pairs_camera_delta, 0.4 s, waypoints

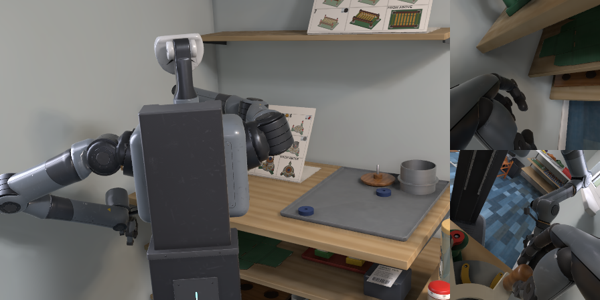R -150 34 1929, 8 96 28, -52 28 -81, 22, tips 16 27 123, 25 65 124, 6 66 124, -13 41 59. L -323 316 1842, 7 96 29, 10 28 -96, 16, tips 18 -24 107, 26 -69 109, 6 -44 75, -13 -40 67. Base. Camera 1530, -7 -96 -29

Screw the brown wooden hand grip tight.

R: position x=+0 y=+4 z=+1 rotation rx=+3.2 ry=+49.1 rz=+14.5 grip=-14 thumb thumb_x=+3 thumb_y=+25 thumb_z=-8 index index_x=-1 index_y=-12 index_z=-4 middle middle_x=+0 middle_y=-12 middle_z=-5 ring ring_x=+0 ring_y=+1 ring_z=-1 | L: position x=+1 y=+0 z=+0 rotation rx=+0.6 ry=+0.2 rz=-0.5 grip=-1 thumb thumb_x=-1 thumb_y=+0 thumb_z=+0 index index_x=+0 index_y=+1 index_z=+0 middle middle_x=+0 middle_y=+0 middle_z=-1 ring ring_x=+0 ring_y=+0 ring_z=+0 | base forward=+0 left=+0 turn_left=+0.0
